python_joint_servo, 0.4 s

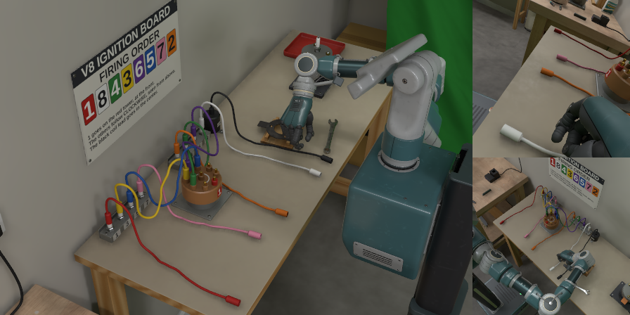R joints 46 81 -54 94 125 -86 -74, 378 -345 61, -26 7 -96, 9 99 4, 12, tips 17 28 106, 17 66 108, 6 43 74, -10 40 66, -22 39 59. Torso joints 674. Base. Camera -128 1003 1209, 36 -68 -64, -88 -48 0
arm.servo_j([0.805, 1.422, -0.950, 1.639, 2.188, -1.497, -1.286])
arm.gripper.move(0.012)
arm.move_thumb(0.017, 0.028, 0.106)
arm.move_index(0.017, 0.066, 0.108)
arm.move_middle(0.006, 0.043, 0.074)
arm.move_ring(-0.010, 0.040, 0.066)
arm.move_little(-0.022, 0.039, 0.059)
torso.move(0.674)
base.move(0.000, 0.000, 0.000)

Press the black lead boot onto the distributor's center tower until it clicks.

arm.servo_j([0.734, 1.455, -0.992, 1.553, 2.192, -1.536, -1.343])
